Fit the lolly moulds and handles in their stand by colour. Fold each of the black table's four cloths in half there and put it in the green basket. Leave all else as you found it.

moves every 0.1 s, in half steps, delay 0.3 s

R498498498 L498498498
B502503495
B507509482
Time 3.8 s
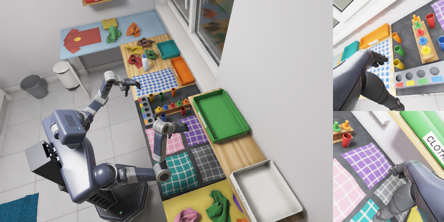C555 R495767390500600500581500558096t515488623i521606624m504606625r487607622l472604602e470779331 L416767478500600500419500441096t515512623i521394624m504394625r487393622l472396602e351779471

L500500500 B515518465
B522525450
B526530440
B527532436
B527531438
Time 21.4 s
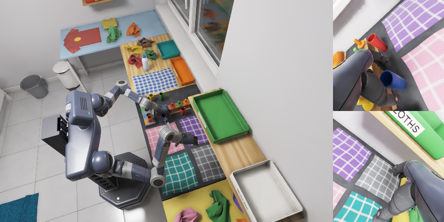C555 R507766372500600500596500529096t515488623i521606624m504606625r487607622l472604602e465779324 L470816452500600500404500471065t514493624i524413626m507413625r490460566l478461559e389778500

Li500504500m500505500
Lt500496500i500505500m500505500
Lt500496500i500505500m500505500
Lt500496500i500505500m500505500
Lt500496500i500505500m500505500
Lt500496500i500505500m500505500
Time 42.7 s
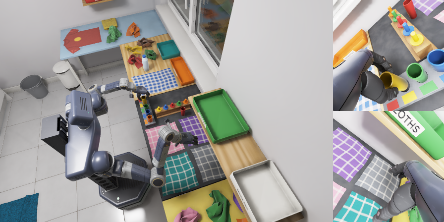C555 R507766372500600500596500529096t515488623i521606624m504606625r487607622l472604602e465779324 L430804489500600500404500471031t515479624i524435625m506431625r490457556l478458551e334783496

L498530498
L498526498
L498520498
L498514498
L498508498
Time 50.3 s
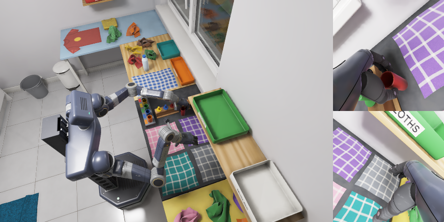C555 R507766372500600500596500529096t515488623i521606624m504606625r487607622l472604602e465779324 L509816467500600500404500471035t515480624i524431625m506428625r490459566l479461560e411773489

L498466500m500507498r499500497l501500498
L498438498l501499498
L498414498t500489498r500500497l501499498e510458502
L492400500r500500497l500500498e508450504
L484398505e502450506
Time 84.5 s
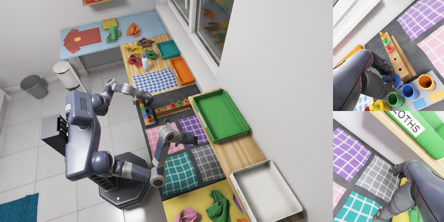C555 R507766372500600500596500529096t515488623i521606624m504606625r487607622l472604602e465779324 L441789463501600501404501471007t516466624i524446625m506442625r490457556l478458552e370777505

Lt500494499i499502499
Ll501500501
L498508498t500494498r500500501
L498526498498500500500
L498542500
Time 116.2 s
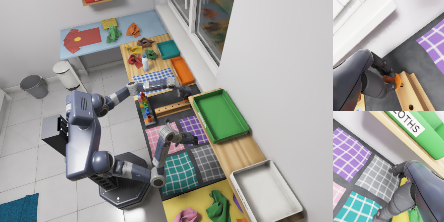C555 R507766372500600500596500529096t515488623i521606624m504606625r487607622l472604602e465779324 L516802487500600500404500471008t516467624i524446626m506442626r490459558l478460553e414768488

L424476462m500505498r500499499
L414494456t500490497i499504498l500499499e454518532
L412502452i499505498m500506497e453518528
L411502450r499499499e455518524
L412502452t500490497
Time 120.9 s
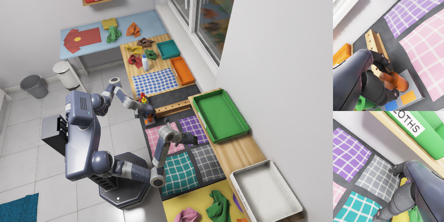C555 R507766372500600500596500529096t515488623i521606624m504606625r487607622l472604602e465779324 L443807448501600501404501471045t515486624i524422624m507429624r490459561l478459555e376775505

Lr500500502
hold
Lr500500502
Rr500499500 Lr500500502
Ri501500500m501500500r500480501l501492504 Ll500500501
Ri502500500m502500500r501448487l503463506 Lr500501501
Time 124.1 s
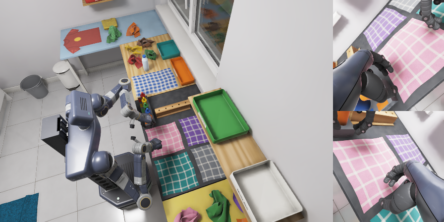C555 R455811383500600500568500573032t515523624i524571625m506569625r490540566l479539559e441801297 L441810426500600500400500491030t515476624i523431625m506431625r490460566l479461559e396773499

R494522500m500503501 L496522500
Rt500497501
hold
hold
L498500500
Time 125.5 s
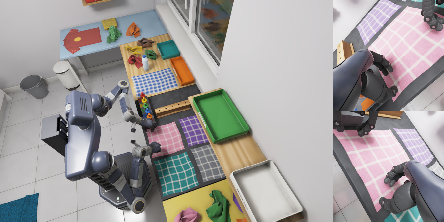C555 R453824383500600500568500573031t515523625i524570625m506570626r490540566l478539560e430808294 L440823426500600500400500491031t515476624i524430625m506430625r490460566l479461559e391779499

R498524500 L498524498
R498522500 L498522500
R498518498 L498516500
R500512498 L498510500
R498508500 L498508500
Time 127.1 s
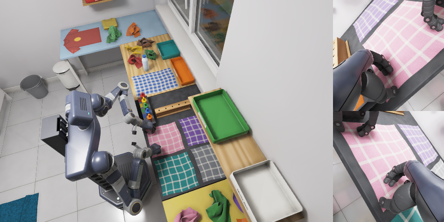C555 R452831383500600500568500573031t515524624i524570625m506571626r490540566l479539560e425809292 L441831426500600500400500491031t515476624i523430625m506430625r490460566l479461559e389782499

Rt501507499i500498500m500496499r500500499l500500499 Lt502479494i499510498m499510497l501500497
Rt501518495i499493498m500491497r500500497l501500498 Lt502475491i498514496m499512495r500500497
Rt503529491i499488496m499486495l501500497 Lt502481493i498514497m499510497r500500497l501499497
Rt503529490i499488497r500500497 Lt501490497
Rm499492497r500500497l501500497 Lt498521508i502492503m501491505r500499504l500500503
Rt498480507i501508503m501509504r500500502l500500502 Li502491503r500499504l500499503
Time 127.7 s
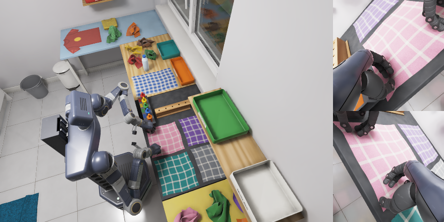C555 R452831383500600500568500573025t515526624i523566625m506566625r490540565l479539559e425809292 L441831426500600500400500491003t517457619i523437624m506439622r490460563l479461557e389782499

Rt498482507i501504502m501506504r500500504l500500503 Lt498515505i502495502m501496503r500500505l500501504
Rt499489505m501503503r500501503 Lt499505502i501497502r500500502l500500502
Rt499495502m500500501r500501501 Lt500496500i500500501m500501500l500501501
Rt500505499i500499500m500498499 Lt501488497i499503499m500504498r500500497l500500498
Rt501513496i499495499m499494498r500500497l500500498 Lt501484495i499505498m500506497
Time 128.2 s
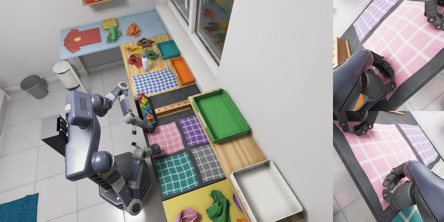C555 R452831383500600500568500573009t516537622i523560624m506562624r490540565l479539558e424809291 L440831426500600500400500491014t515466624i524438625m506437625r490459565l479460558e389782499

Rt502519493i499492497m499492496 Li499506498l501500497
Rt502521491i498490496m499491496l501500497 Lt502485493i499509497m499507497r500500497l501499498
Rt502515494i499491497m500493497r500500497l501501497 Lt502486493i499510496m499507497l501499498
Rt501511495 Lt499512505i501501501m500499503r500500503l500500503
Rt499486506i501501502m501504504r500500504l500500503 Ll500501504
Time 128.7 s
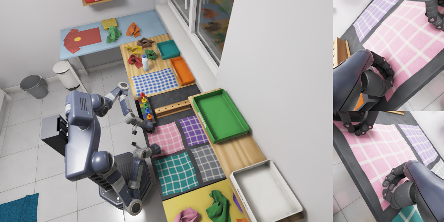C555 R453831383500600500568500573000t516546620i523558624m506556623r490540564l479539558e425810291 L441831426500600500400500491000t516453620i523441624m506443622r490460563l479461557e389782499

R498500500t499491504i500502501m500504503 Li500499502m501495503r500500504
Rt500503499i499497499m500498500r499500502l500500502 Li500500501m500499501
Rt499500502i500498501m500497501r499500501l500500501 Lt500498501i500503501m500504501
Ri500499501l500500501 Li500504500m500504500
Ri501498501m500497501r500500501 Lt500497501i500505500m500505500
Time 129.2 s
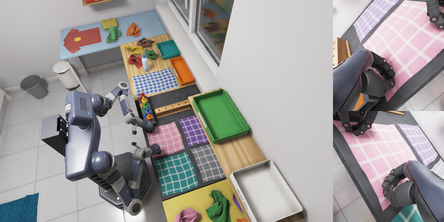C555 R453831383500600500568500573000t516543623i523557624m506556624r491540565l479539558e425809291 L441831426501600500400501491002t515460623i524443625m506443625r490460566l479461559e389782499

Rt500502500i500496500m500495500 Lt500495500i500506500m500501500
Rt500503500 Lt500495500i500506500m500499500
Ri500495500m500499500 Lt500494499i500502499
Ri500494499 Lt501489495i498507497m500507497r500500499l500500499
R498500498i500493499 L500500500t502479490i497510495m499513494r500500497l500500497
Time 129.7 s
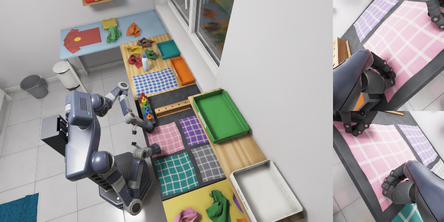C555 R453831383500600500568499573000t515544624i524555625m506553626r490540566l479539560e425809292 L441831426501600500400501491000t515459625i524446626m506446626r490460566l479461560e389782499

R500488500t500505498i498495498m500495498 L502488502t504469485i496515493m498517492l501500497e506488502
R502478500t501516493i496491496m499490495r500500498l500500498 L504478502t504470487r500500497
R502472500t503528487i495487494m499486492r500500497l501500497 L504472500m498513494r500500497l501499497
R502474500t504530486i496487494m499486492 L502472500r500500497
R502474502i497488494r500500497l501501497 L502474500t506468485r500500497
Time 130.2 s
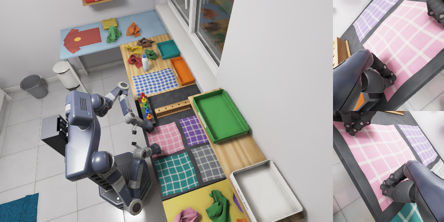C555 R453830383500600500568500573000t515544625i525550626m506553626r490540566l479539560e426809292 L441830426500600500400500491000t513456624i522453625m507449624r490460564l479461557e389781499

R502480502t503508497i499498499m502497499r500500497 L502482500t503499499i504497501m498500500r500499499l500499499
R500492500500498500500t501501499i498504501m502499500r500501498l500501498 Lr500499501l500500502
R498498500t501499500m502499500r500501500l500500501 Lt503496498i503499500m499501499r500500503l500501503
Rt502510495i498497498m500492496r500501501 L498498500t503481492i498508496m499509495r500500502l500501502
Rt503517492i498493497m499489494r500501500l500499500 Lt504473487i496512494m499513493r499499499l500500499
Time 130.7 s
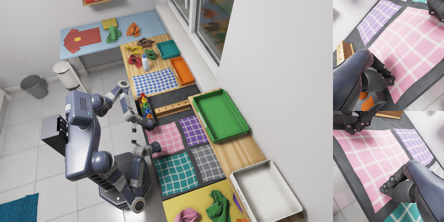C555 R454823384500600500568500573000t514547624i524546624m505551625r490540561l479540555e431808294 L442823426500600500400500491000t513458625i522451625m507449625r490460560l479460554e391779499

Rt504519492m499488494r500501498l500500498 Lt504471486i496513494m498514493r500500497l500499498
Rt504522489i497491496m499486492r500500497 Lt505473487r500500497l501499498
Rt504519491i497492496m500487493r500500497l501501498 Lr500499497l501499498
Rt502512495i498495498m499490495r500501498l500501498 Lt504479490i499511495m499511494r500499497l500499498
Rt502510496i499496498m498491495l500501499 Lt503482492i500510496m498509495
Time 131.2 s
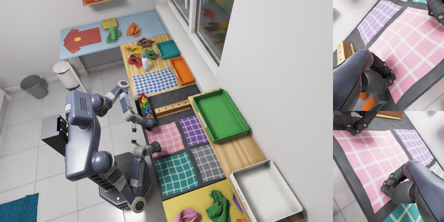C555 R454823384500600500568500574000t514548623i523547624m505552626r490541561l479540555e431808295 L442823427500600500400500491000t513454623i521451625m503451624r490459561l479460555e391779499

Rt503512495i498495498m498490495 Lt503481492i499510496r500499499
Rt502511495i498495498r500500501l500500501 Lt504477489i497511495m501511493
Rt502513495 Lt504479490m501511494l500500499
Rt503514494i498493497m500489494 Lt504478490
Rl501500500 Lt505478488i497513494m503510494r499499499
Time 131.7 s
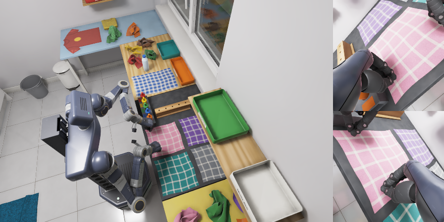C555 R454823384500600500568500574000t514548623i523548624m507553626r490542558l478541553e431808295 L442823427500600500400500491000t514454623i524451625m505450625r490458557l478459552e391779499

Rt503512495i498495498m500490495r500500499 Lt504481491i497512495m501509495
Rt503510495i499495498m500491495 Lt503484492i496510495m501508495
Rr499500500 Lt503487493i495507496m501505497
Rt503511495 Li496509496
Rt502513494i497494497m499490494 Lt503487492i497510495m501503498
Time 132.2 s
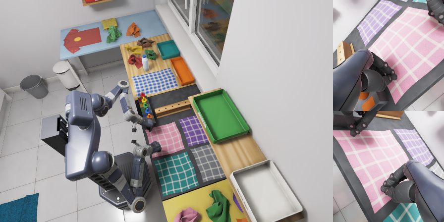C555 R454823384500600500568500574000t514549623i523548625m506552626r490542559l479541553e431808295 L442823427500600500400500491000t515444620i525454624m504456622r490457557l478459552e391779499

Rt502513494
Rt502514494m499489494 Li498511495m501503499r500500499
Rt503518492i498492496m499487493r500500499 Lt504488493i497509496l500499499
Ri498492496l500500499
Rt502511495i498495497m497490494 Li496506497
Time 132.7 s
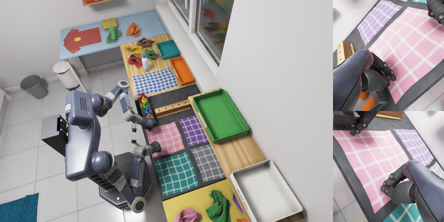C555 R454823384500600500568500574000t514549622i523547624m506552626r490542559l479541553e431808295 L442823427500600500400500491000t514443619i523454623m504458620r490457557l478459552e391779499

Rt500505498i498498499m496492496l500499500 Li497508496
Rt501509496i498495498m497490495r500500501
Rt503517491i497491496m498486492l501500501
Ri497491496r500500499l501501500
Rt502514493i497493497m498488493 Lt504490495
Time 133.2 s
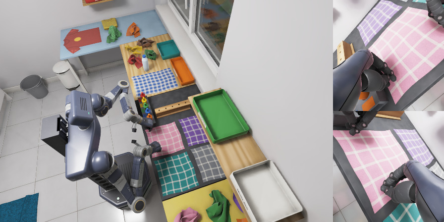C555 R454823384500600500568500574000t514549622i524548624m506553627r490542558l478540553e431808295 L442823427500600500400500491000t514441618i523455623m504459620r490457556l478458551e391779499

Rt503515493i497492497m498487493
Rt503517492m498486493l500500499
Rt503516492m498487493r500501499 Li497507497
Rt502510496i497495498m498490495r500501500 Lt504491495i497506497m501502498
Rt502511495m499490494r500500501l500500501 Lt504492495
Rt504516492i497492496m502488493r500500501 Lt503495497i496505497m501501499l501501501
Rt503513494i498493496m500490494l501500500 Lt501496498i497505498m500501500r500500501
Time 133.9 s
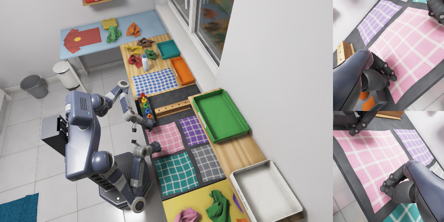C555 R454823384500600500568500574000t514550622i524547624m503551626r490543557l478541552e431808295 L442823427500600500400500491000t514440618i524455623m504459620r490457556l478458551e391779499

Ri498493497 Lt501494497i496507497
Rt502512495i497494498m498490495l501500500 Lm500501500
Rt503516492i497492496m499488493 Lt502496498i497507497m500500501
Rt502513494i497493496m499489494
Rt502509496i498495497m499491495 Lt502497498m500499501
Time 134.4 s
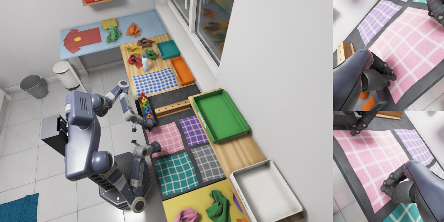C555 R454823384500600500568500574000t515550622i524548625m506552626r490542558l479541553e431808295 L442823427500600500400500491000t515440618i523453624m505459620r490457557l478459552e391779499

Rt503514494i497493497m499488494 Lt502497499i498507497r500500501l500500501
Rt504519490i497490495m500486492r500500499l500500499 Lt502497498
Rt504517492i497490496m499487493 Lt502495497i498508496m500499500
Rt503512494i498493497m499489494 L500500498t502497498i498507497
R500504502t503505497i500498499m501493496r500499501l500500501 L502504500t502503501i499502499m500495502r500501501l501501501
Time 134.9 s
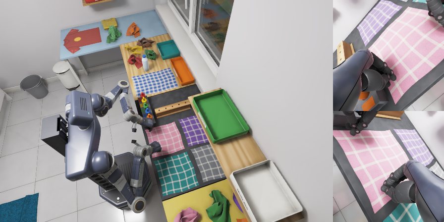C555 R454823384500600500568500574000t514550622i523548625m506552626r490542558l479541553e431808295 L442823427500600500400500491000t515441618i523453624m505459620r490457557l478459552e391779499

R502508504t503497501i501502500m503497498r500500503l500500503 L504508500502500498500t501512505i499497501m501492504r500502503l500500503
R502510506500500498500t502482502i501514501m502510499r500499504l501497505 L506510502t500527506i500486501m501482505r500503505l500501503
R502510506t501485503i501507501m502505500r500497504l501498506 L506508500t500521507i501490502m501486506r500501506
R504510506502500498500t501481503i502513501m501510500r500497504 L506508500500500498500t500528507i501486502m501478507l500500502
R504510506t500492502i500504501m500503501r500499503 L506510500t500523508i502490503m501483508r500499503
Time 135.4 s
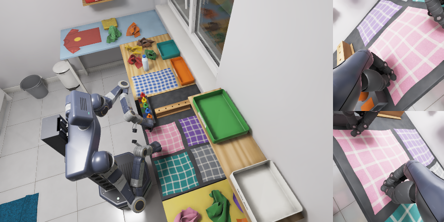C555 R454825384500600500568500574000t514550622i523549624m505552626r490542559l478541554e430808295 L443825427501600501400501491000t515441618i523452624m505459619r490459560l478459554e391779499

R502512504t500489500i499511500m500510500r500500502l500500501 L504512500t500531508i502484503m501481507r500500502l501500502
R498512502t500484500i499516500m500516500 L502512500t500540508i502474503m501469508
R498512500t500479500i500521500m500521500r500501501 L500512500t500542509i503471504m501463509
R498512498t500484500r500501501 L498512500t500542510i501468505l500500501
R500510498r500501501 L498512500t500544510i501469505m501468510l500501501e500500498
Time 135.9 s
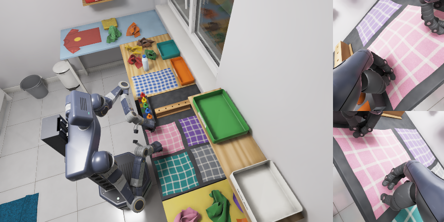C555 R456828386501600501568499574026t515527624i524567626m506567626r490539565l479539559e429809295 L445828427501600501400502491000t515443615i523451621m505457615r490460566l478460558e391781499

R498510500 L498510500t499536505i499480501m501474506e500498500
R498506500 L498506498
Lt499505500i500498500l501500501
hold
L498500500t500503500
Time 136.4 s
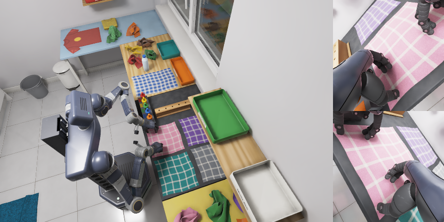C555 R456831386501600501568499574057t515511624i524583626m506583626r490540566l479539559e427810294 L445831427502600501400502491053t515487624i524418625m506419625r490460566l478461559e390781499

Rt500501500i500498500m500498500 Lt500502500i500502500m500501500
Rt501508500i499497500m500496499 Lt500502501
Rt501515498i499494499m500493498r500500497l500501498
Rt501519498i499492499m500492498l501500497
Rt500496500i500502500m500502501r500500501l500500501
Rt499491501i501502500m500503501r500500502l500500502 Lt500498500i500502500m500501500
R498500500m500504501l500500502 Lt501487498i499507499m500506499r500500498l500500499
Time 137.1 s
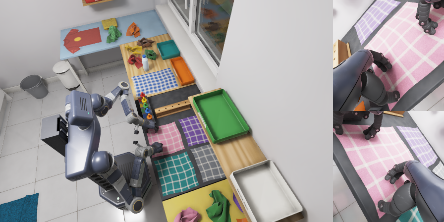C555 R455831386501600501568499574043t515520624i523578625m506577624r490540564l479539558e427810294 L445831427501600500400501491053t515487625i524419625m506418625r490460566l479461559e390781499

Rt500494501r500500501 Lt500496499i500503500m500502500r500500499l500501500
Lt501482497i499508499m500508499r500500498l500500498
Rt500496500 Lt499505501i500497501m500498501r500500501l500500501
Rt500495500 Lt499507501
Lt499512501m500496501
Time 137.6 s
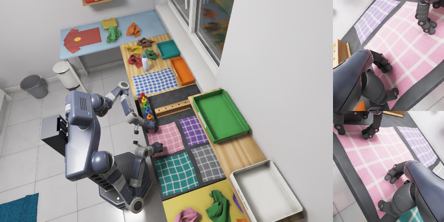C555 R455831386501600501568499574048t515516624i524579625m506579625r490540566l479539559e427810294 L445831427501600500400501491043t515481624i523423625m506422625r490460565l479461559e390781499

Lt500511500
Rt500501500i500499500m500499500 Li500501500m500502500
Rt501509499i499495500m500496499r500500498l500500499
Rt500501500i500499500m500499500r499500500l501500500 Lt500496500i500503499
Rt501512499i499495500m500495499r500500499l500500499 Lt501480498i500509499m500508498r500500498l500500498
